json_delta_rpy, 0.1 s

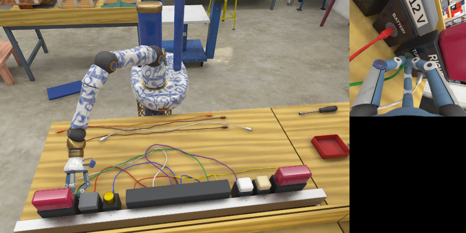R 695 -359 58, 87 -2 -50, 24 -87 44, 3, tips 0 -13 146, 2 1 142, -11 7 147. Base. Camera 1171 -38 962, -69 10 -72, 12 99 2

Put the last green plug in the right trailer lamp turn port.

{"arm": {"position": {"x": 1.2, "y": -0.1, "z": -0.6}, "grip": 0.00, "thumb": {"thumb_x": 0.0, "thumb_y": 1.0, "thumb_z": -1.0}, "index": {"index_x": -1.6, "index_y": -1.1, "index_z": -1.1}, "middle": {"middle_x": 1.9, "middle_y": -1.1, "middle_z": -1.5}}}
